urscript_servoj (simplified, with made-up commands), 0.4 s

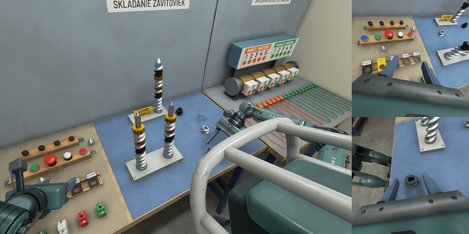R joints 99 72 -104 96 -38 74 -84, 423 -258 53, -11 76 -64, 99 14 0, 62. L joints 135 88 -118 130 -97 56 24, 452 297 144, 70 -29 -66, -37 -93 1, 62. Torso joints 209. Base. Camera 61 175 651, 65 -41 -64, -48 -87 7
right: servoj([1.7223, 1.2547, -1.8099, 1.6757, -0.6576, 1.2999, -1.4732])
right: rq_move(112)
left: servoj([2.3557, 1.5378, -2.0679, 2.2605, -1.6847, 0.9760, 0.4248])
left: rq_move(112)
set_torso([0.209])
set_base([0.000, 0.000, 0.0000])

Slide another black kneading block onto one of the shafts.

right: servoj([1.6555, 1.2399, -1.8221, 1.6939, -0.6717, 1.2249, -1.5094])
